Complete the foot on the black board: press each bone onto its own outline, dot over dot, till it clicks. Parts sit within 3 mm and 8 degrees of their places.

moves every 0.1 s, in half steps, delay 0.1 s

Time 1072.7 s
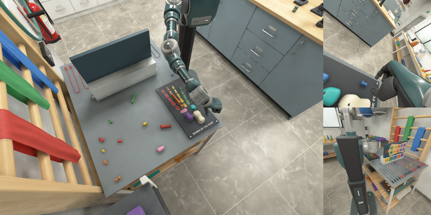C561 R569703355509598483591499541013t515527624i515566626m506544574r490540566l479539560e514649425

R486520508497476497500
hold
R500498506499498501500
R500498506
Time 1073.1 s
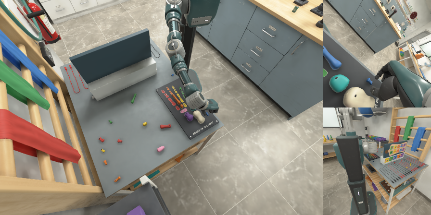C561 R567705356512598483586498551013t515527624i515566626m506544574r490540566l479539560e519649425

hold
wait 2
R501498507
R501498510
hold
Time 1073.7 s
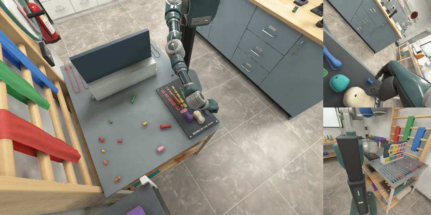C561 R567705356512598483586498551013t515527624i515566626m506544574r490540566l479539560e518649425

hold
hold
R504508513500508500500e472508503
R506520520500514500500
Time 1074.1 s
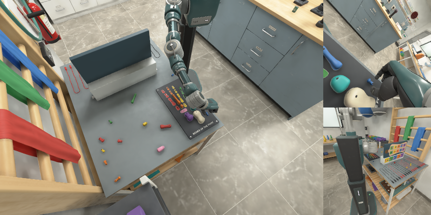C561 R567705356512598483586498551013t515527624i515566626m506544574r490540566l479539560e517650425

R501524518500512500500
R503520509
R503516503
R503510503t500503500i500497500
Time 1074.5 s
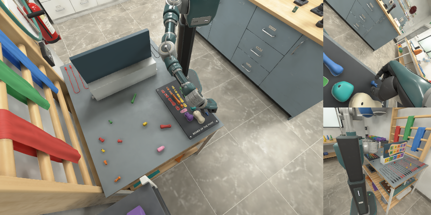C561 R567710359511598482590498544013t515527624i515566626m506544574r490540566l479539560e509653427

R501504504t500505500i500495500
R499502504t500505500i500494500
Rt500505500i500494500
R501502504t501505500i501494500
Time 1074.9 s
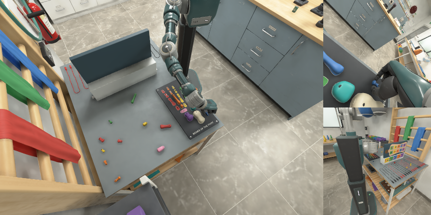C561 R567711359511598482590498544007t514530625i515562626m506544574r490540566l479539560e509654427

Rt501505500i501494500
Rt501502500i501496500
Rt501506498i500495498m500499499r500500499l500500499
Rt502507497i501494497m500500497r500500497l500500497
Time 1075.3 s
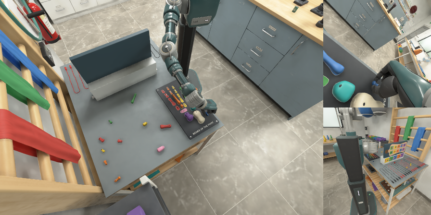C561 R567711359511598482590498544004t514532625i516557627m506544574r490540566l479539560e509654427

R501500504t501510498i501492498
R501482504i501493498m500500497r500500497l500500497
R501458501500502500500m500500497r500500497l500500498
R504434493501516501500
